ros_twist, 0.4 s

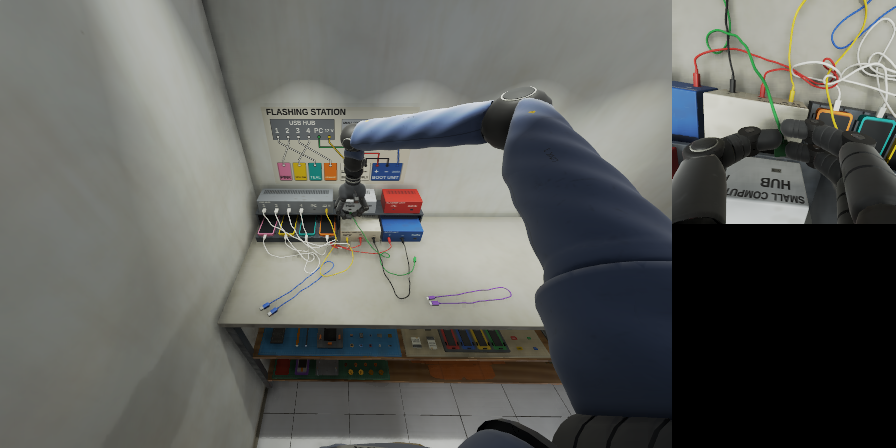R 906 -198 136, 3 1 -100, 6 100 1, 0, tips 0 -14 159, 15 5 158, -15 13 161. Base. Camera 143 -18 755, 75 -11 -65, -15 -99 0

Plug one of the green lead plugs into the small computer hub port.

twist: {linear: {x: 0.020, y: -0.002, z: 0.002}, angular: {x: 0.17, y: -0.19, z: -0.23}}
gripper: {position: 0.000}
thumb: {thumb_x: 0.000, thumb_y: 0.000, thumb_z: 0.000}
index: {index_x: 0.000, index_y: 0.000, index_z: 0.000}
middle: {middle_x: 0.000, middle_y: 0.000, middle_z: 0.000}
cmd_vel: {linear: {x: 0.000, y: 0.000}, angular: {z: 0.000}}
